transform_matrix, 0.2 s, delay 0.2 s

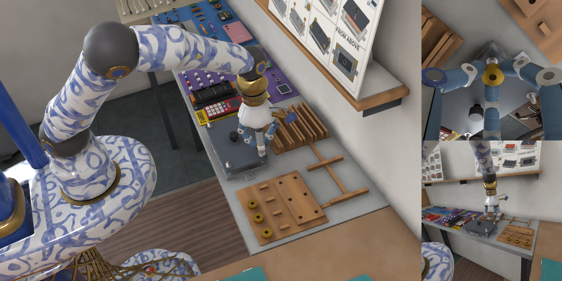R 494 -114 927, 0 -1 -100, -99 -14 0, 19, tips 0 -17 146, 16 9 146, -15 9 146. Base. Camera 189 -841 1695, 18 72 -68, 91 -38 -17
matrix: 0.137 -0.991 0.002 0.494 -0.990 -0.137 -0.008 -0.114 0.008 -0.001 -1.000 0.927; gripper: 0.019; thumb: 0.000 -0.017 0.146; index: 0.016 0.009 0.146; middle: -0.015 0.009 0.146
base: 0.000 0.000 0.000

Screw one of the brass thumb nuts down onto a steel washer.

matrix: 0.137 -0.991 0.005 0.494 -0.991 -0.137 -0.008 -0.113 0.008 -0.004 -1.000 0.924; gripper: 0.005; thumb: 0.000 -0.006 0.141; index: 0.002 0.001 0.139; middle: -0.002 0.002 0.139
